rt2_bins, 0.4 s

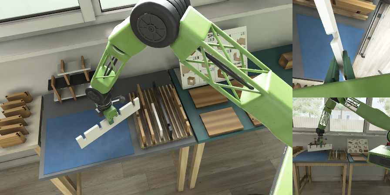R 892 137 156, 0 -1 -100, -95 30 0, 12. Base. Camera 340 558 1099, 39 -51 -76, -84 -54 -7

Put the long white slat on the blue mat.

0 160 190 123 128 128 69 255 128 128 128
